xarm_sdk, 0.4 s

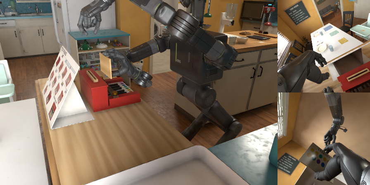R 541 41 1119, 100 0 0, 0 1 100, 81, tips 19 2 124, 21 99 126, 5 96 125, -10 40 66, -22 39 60. L 590 -3 1260, 2 -20 -98, -100 0 -2, 26, tips 15 -26 125, 24 -67 125, 6 -67 125, -10 -40 66, -21 -39 59. Base. Camera 835 928 1416, -41 -81 -42, -89 45 1
right.set_servo_cartesian([541.2, 41.4, 1118.6, 89.9, 0.4, 89.9])
right.set_gripper_position(714)
right.move_thumb(18.7, 1.8, 124.2)
right.move_index(21.5, 99.1, 125.6)
right.move_middle(5.0, 95.6, 125.0)
right.move_ring(-10.3, 40.1, 65.9)
right.move_little(-21.6, 39.2, 59.7)
left.set_servo_cartesian([590.5, -2.7, 1260.2, -178.8, -11.8, -90.1])
left.set_gripper_position(226)
left.move_thumb(15.3, -26.5, 124.8)
left.move_index(24.0, -67.1, 125.2)
left.move_middle(6.2, -67.0, 124.9)
left.move_ring(-9.7, -40.1, 65.7)
left.move_little(-21.3, -39.4, 59.1)
base.move(0.0, 0.0, 0.0)

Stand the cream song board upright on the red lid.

right.set_servo_cartesian([609.5, 0.7, 1144.0, 89.9, 0.4, 90.3])
right.set_gripper_position(579)
right.move_thumb(17.0, 21.0, 124.0)
right.move_index(21.5, 98.9, 125.6)
right.move_middle(5.6, 77.3, 123.8)
right.move_ring(-10.4, 40.1, 66.0)
right.move_little(-21.4, 39.2, 59.3)
left.set_servo_cartesian([618.8, 40.0, 1231.3, -180.0, -14.7, -89.8])
left.set_gripper_position(225)
left.move_thumb(15.5, -26.3, 124.8)
left.move_index(23.9, -66.8, 125.5)
left.move_ring(-9.8, -40.2, 65.7)
left.move_little(-21.0, -39.4, 59.2)
